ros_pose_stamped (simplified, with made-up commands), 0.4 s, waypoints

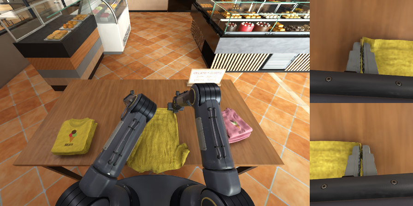R 657 -141 817, 41 5 -91, 0 -100 -5, 4. L 666 141 817, 41 -4 -91, 1 -100 5, 3. Base. Head 0 49. Camera 52 0 1592, 66 0 -75, 0 -100 0
right_pose: {position: {x: 0.6574, y: -0.1407, z: 0.8173}, orientation: {x: -0.978, y: 0.004, z: -0.208, w: 0.027}}
right_gripper: {position: 0.0037}
left_pose: {position: {x: 0.6657, y: 0.1414, z: 0.8170}, orientation: {x: 0.978, y: 0.011, z: 0.209, w: 0.023}}
left_gripper: {position: 0.0034}
base: {forward: 0.0000, left: 0.0000, turn_left: 0.000}
head: {pan: 0.000, tilt: 0.850}

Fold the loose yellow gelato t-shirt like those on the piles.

right_pose: {position: {x: 0.6573, y: -0.1379, z: 0.8173}, orientation: {x: -0.978, y: 0.004, z: -0.208, w: 0.025}}
right_gripper: {position: 0.0016}
left_pose: {position: {x: 0.6658, y: 0.1380, z: 0.8162}, orientation: {x: 0.978, y: 0.009, z: 0.207, w: 0.024}}
left_gripper: {position: 0.0028}
head: {pan: 0.002, tilt: 0.850}
